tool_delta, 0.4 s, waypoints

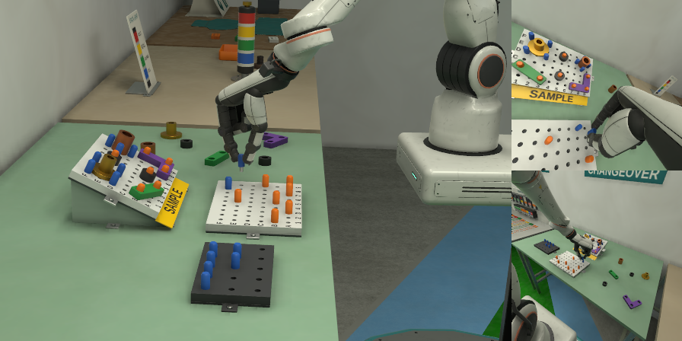R -14 503 1665, 1 100 0, -82 1 57, 1, tips 22 50 176, 23 80 178, 9 64 89, -14 61 80, -31 60 72. Camera 591, 1 31 95, 100 -3 0

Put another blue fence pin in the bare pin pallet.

R492505527499499500499t501507498i501493497m500500500r500500500l501500500
